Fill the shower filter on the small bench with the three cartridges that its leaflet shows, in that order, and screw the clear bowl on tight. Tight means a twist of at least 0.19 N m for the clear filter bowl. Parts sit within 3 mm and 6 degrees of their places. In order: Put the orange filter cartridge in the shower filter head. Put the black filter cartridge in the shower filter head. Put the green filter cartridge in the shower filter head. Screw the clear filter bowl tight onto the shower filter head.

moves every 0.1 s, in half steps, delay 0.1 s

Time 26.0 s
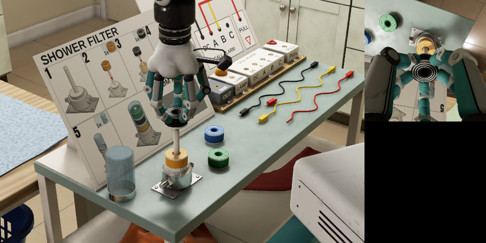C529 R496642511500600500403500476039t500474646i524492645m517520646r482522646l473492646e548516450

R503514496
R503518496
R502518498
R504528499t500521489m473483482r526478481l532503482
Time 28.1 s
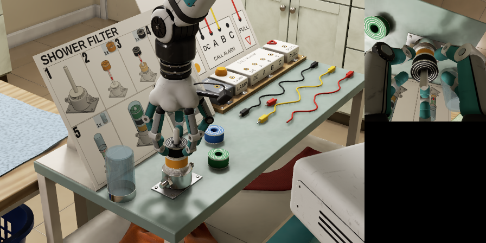C529 R496659511500600500403500476060t500462647i535489646m522530646r478531646l464488646e544526455

hold
R502478498
R504456501
R509432504500498500500
R516420509500492500500
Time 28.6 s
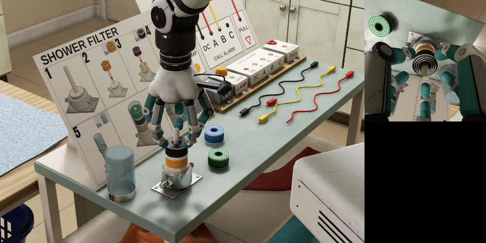C529 R497653511500600500403500475059t500462647i535489646m522530646r478531647l464488646e545523453

R534438525500482500500
R551474541500472500500
R559516551500468500500
R559546551500468500500
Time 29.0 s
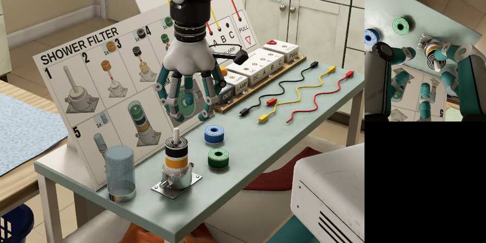C529 R505643518500600500408500460059t500462647i535489646m522530646r478531647l464488646e551517452

R554564544500470500500
R548570536500474500500
R539574528500480500500
R530574523502484500500
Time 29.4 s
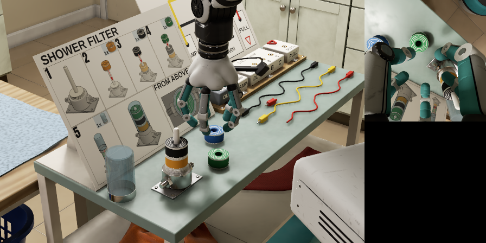C529 R516658527500600499419500442059t500462647i535489646m522530646r478531647l464488646e554525461

R520562514502490500500
R511544504
R506522501
R502506498
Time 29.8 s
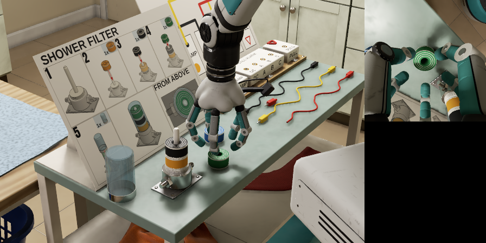C529 R519671530500600499423500437059t500462647i535489646m522530646r478531647l464488646e554535467

hold
hold
R502514500
R504532501500498500500
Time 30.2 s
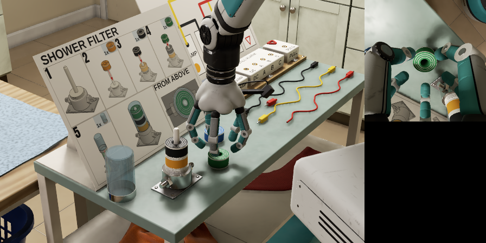C529 R519672530500600500422500437059t500462647i535489646m522530646r478531647l464488646e553536468

R504542499
R502536498
R502520498
R502504498
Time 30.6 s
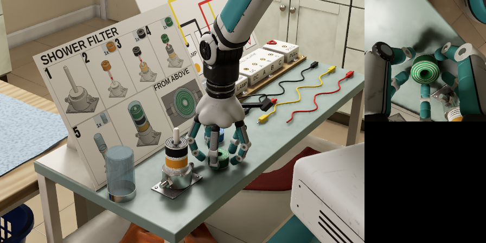C529 R519680530500600500423500436059t500462647i535489646m522530646r478531647l464488646e552542470

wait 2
Rt500502500i500500501m500499500r501498500l501501500
Rt500506500i496501501m498496500r503496500l504502500
Rt500509500i493502500m495493500r505493500l508503500
Rt500505500i490503500m494491500r506491500l510503500
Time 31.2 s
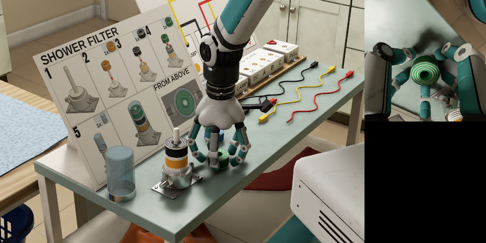C529 R519680530500600500423500436056t500464647i535489647m521529646r479529647l465489646e552542470

Rt500506500i495502500m497496500r503496500l505501500
Rt500505500i495502500m497496500r503496500l505501500
Rt500506498i493502497m496495497r504494497l507502497
Rt500513493i481506490m488484490r512483490l519506490
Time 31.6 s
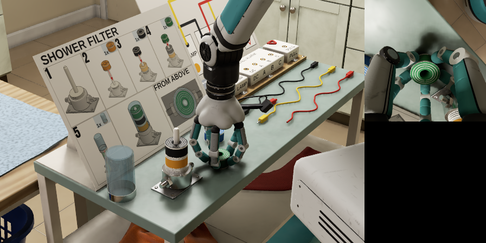C529 R519680530500600500423500436043t500471648i527491647m517524647r483524647l472491647e552542470

R502496498t500520489i473508484m483477484r517476483l527509484
R502476498t500518490i476507486m485480486r516478485l524508486
R502452498t500520489i474508484m483478484r517476483l527509484
R499422496t500521489i472509483m481476483r518474482l529509482
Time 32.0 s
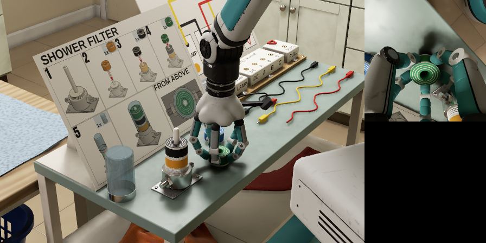C529 R519675530500600500423500436039t500473646i525492646m517522646r484523646l474492646e553538469

R494402491r519474481l530509482
R481396482t500521488i472509482m481476482
R471400472
R457412461l530509481
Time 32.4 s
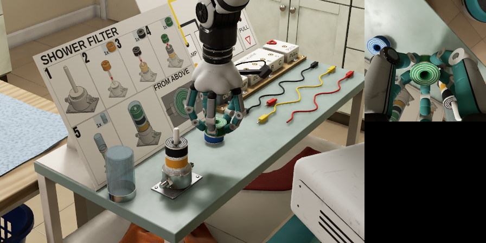C529 R516656527500600500423500436039t500473646i525492645m517522645r484523646l474492646e554527463

R446424452
R436440444
R434456442
R450486453
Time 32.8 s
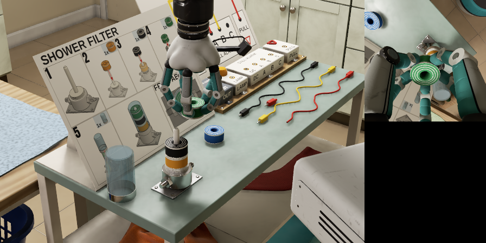C529 R503641516500600500423500436039t500473646i525492645m517522645r484523646l474492646e552517453

R469508471
R486512487t500521489i472510483m480477482r519474480l530508481
R499502496
hold
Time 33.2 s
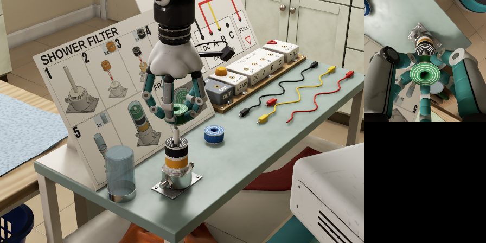C529 R496642511501600500423500436039t500473646i525492645m516522645r484523646l474492646e548516450

hold
R502510498
R500522498
R500524498
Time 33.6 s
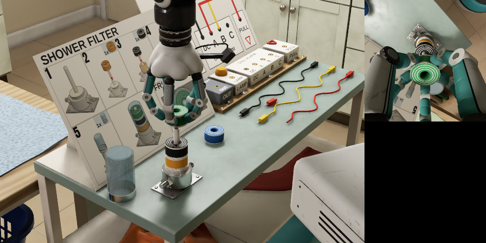C529 R496645511500600500423500436039t500473646i525492645m516522645r484523646l474492646e547518450

R502522498
R504526499
R504532499
R502532498
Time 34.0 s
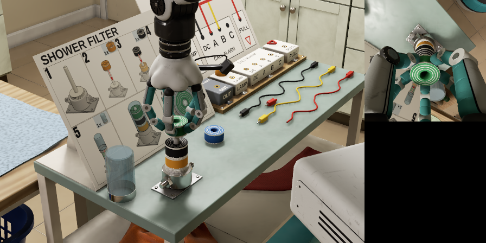C529 R496650511500600500423500436039t500473646i525492645m516522645r483522646l474492646e546520452

R502524498t500516492i479507488m484482487r516480486l524507487
R502512498t500506498i492503497m494493497r506493497l509502497
Rt500499500i500500501m500500501r500500501l500500501
Ri501500500m500501500r499500500l499500500
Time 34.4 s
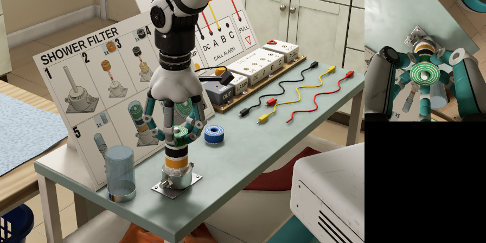C529 R496655511500600500423500436041t500472646i526492646m517522646r483523646l473492646e545523453

Rt500500499m500500499r500500499
Rt500500499i500500499m500501499r500500499l500500499
Rt500498499i502500499m501502499r499502499l498499499
Rt500493500i508498500m504506500r496506500l493498500
Rt500492500i509497500m504506500r495507500l492497500
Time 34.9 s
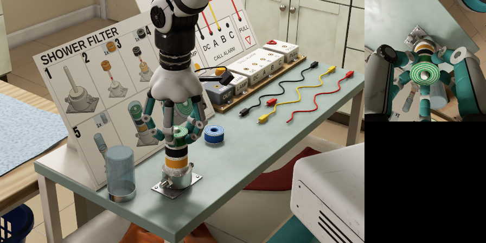C529 R496655511500600500423500436046t500469645i528491646m518525646r482525646l470491646e545523453

Rt500495501i506497501m503505501r497505501l495498501
hold
hold
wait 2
R502478498t500496500i503499500m503503500r498502500l497499500
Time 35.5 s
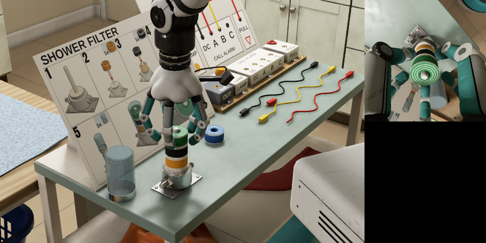C529 R496655511500600500423500436059t500463646i536488647m522530646r478531647l464489647e545523453

R500458498t500493500i507498500m505506500r496505500l493498500
R484446491500490500500t500493500r496505500
R464448485500478500500
R449468481500470500500
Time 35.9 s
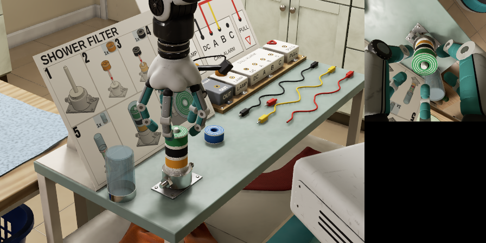C529 R493646510500600500427500432071t500456646i541486647m526535646r474535647l458487647e545519450

R443488480500466500500
R441504478500464500500
R442510476500466500500
R444516476500466502500
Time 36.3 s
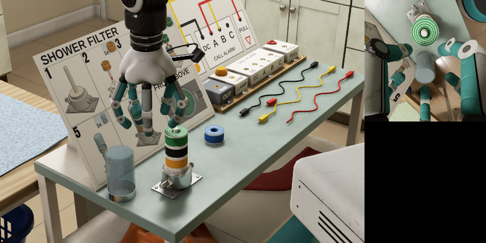C529 R482644506501600500444500417074t500455646i542486647m526536646r474536647l457486647e541521448

R449522479500468502500
R464530486500478500500
R477532491500486500500
R491520494
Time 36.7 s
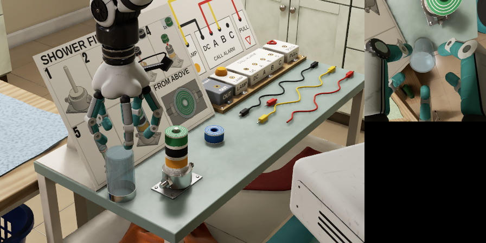C529 R470649502501600500464500407074t500455646i542486647m526536646r474536647l457486647e534529447

hold
hold
hold
R502516502
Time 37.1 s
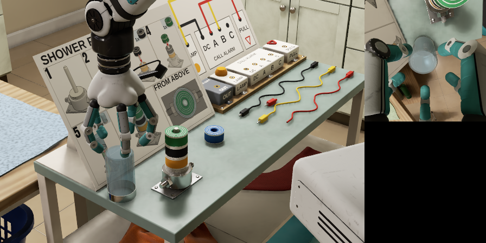C529 R469652501501600500466500406074t500455646i542486647m526536646r474536647l457486647e533531448

R499538504
R500552502
R500554500
R502550498
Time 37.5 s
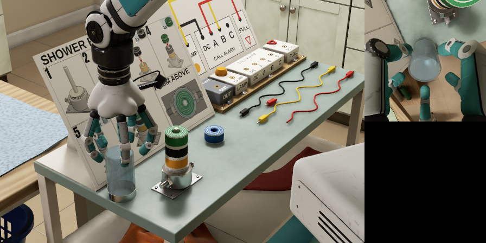C529 R468660502501600500466500406074t500455646i542486647m526536646r474536647l457486647e531536449

R502542498
R502524498
hold
hold
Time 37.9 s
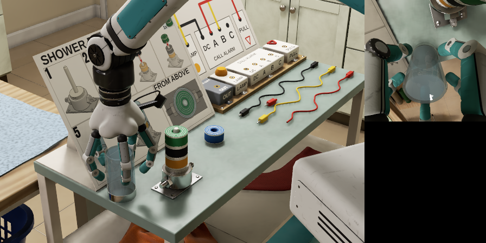C529 R468669502501600500466500406074t500455646i542486647m526536646r474536647l457486647e529542451

hold
Rt500501500i498501500m499499500r502498500l502500500
Rt500505500i495502500m497496500r504495500l506501500
Rt500508500i492503500m495493500r506492500l509503500
Rt500510500i490503500m494491500r504495500l507502500
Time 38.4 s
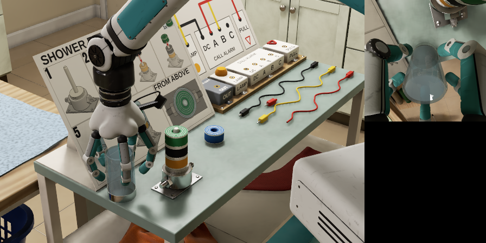C529 R468669502501600500466500406070t500457646i541487647m526535646r475534647l459487647e529542451

Rt500505500i495502500m497496500r504495500l505502500
Rt500505500i496501500m497496500r501499499l504502500
Rt500505498i493502497m495494497r506491496l509503497
Rt500513495i481506492m488484492r513482491l520506491
R504494499t500519491i473509486m483477486r518475485l528509485
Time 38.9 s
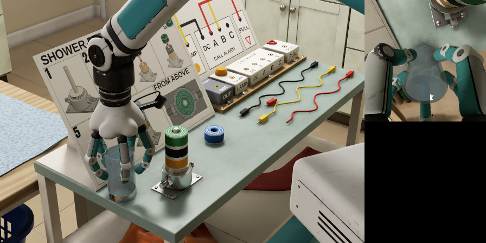C529 R468669502501600500466500406055t500465647i533489647m521528647r479529647l466489647e529542451

R504478499t500518492i475508488m484479488r516477487l525509487
R502456500t500517492i476508488l524508488
R504428501500496502500
R512408500500492500500m484480488l525508488
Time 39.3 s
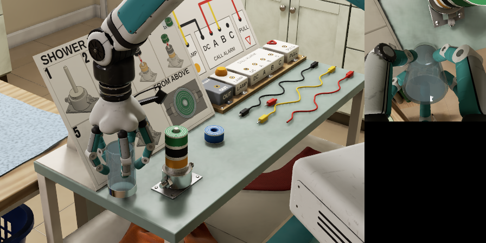C529 R468663502500600500466500406052t500467646i532489646m520527646r480527646l468489646e531536449

R522402504500484500500t500518492i475509487m484479487r517477486l526508487
R531406508500476500500
R538420512500470500500
R542434513500468500500
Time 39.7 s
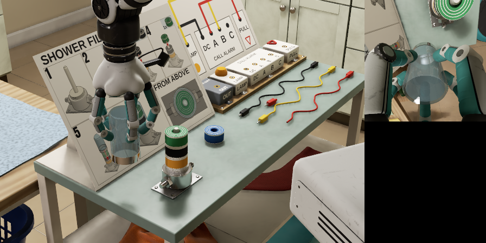C529 R472645503500600500477500403051t500467646i531490646m520527646r480527646l468489646e536525447

R542450513498466500500
R542460513498466498500
R543468511500466498500i474509487m483479487r518477486l526509487
R543470511500466500500
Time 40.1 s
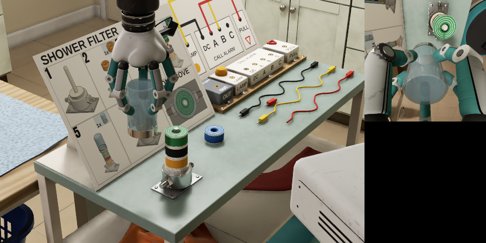C529 R481633506500600500503500400051t500467646i531490646m520527646r480527646l468489646e543517445

R543474511500466500500
R540478512500466500500
R540484512500468500500
R539488510500470500500
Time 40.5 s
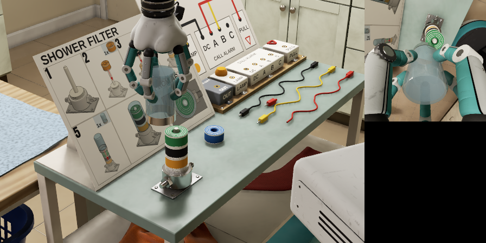C529 R490628509500600500529500404051t500467646i531490646m520527646r480528646l468489646e549512445

R531502506500476500500
R520512504500484500500
R512512502
hold
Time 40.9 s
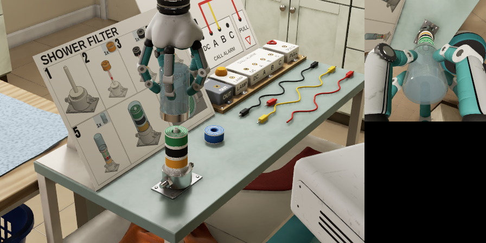C529 R496629511500600500546500411051t500467646i531490646m520527646r480528646l468489646e551510446

hold
hold
R502514498
R502530498
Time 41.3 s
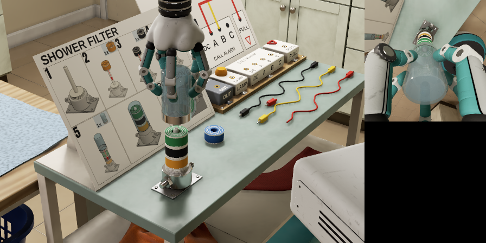C529 R496631511500600500546500411051t500467646i531490646m520527646r480528646l468489646e551511446

R502538498
R504536499
R504538499
R504544499
